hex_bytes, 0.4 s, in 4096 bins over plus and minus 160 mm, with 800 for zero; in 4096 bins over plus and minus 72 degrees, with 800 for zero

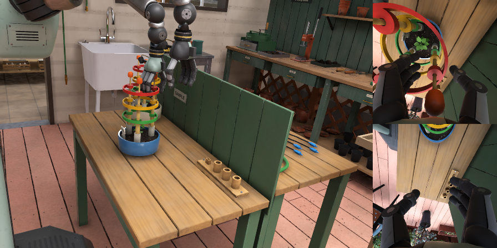R 0 281 1082, 0 100 0, 62 0 79, 62, tips 0 -41 145, 23 39 147, 0 39 147, -23 39 147. L -101 376 1264, 0 100 0, 67 0 74, 61, tips 0 40 145, 23 -39 147, 0 -38 147, -23 -39 147. Base. Camera 1363, 4 38 93, 100 -10 0

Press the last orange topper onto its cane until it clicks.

80080080080080080081B80080080080080080080080080080080080080280182780080080082B800800800800800800800800800800800800800800800
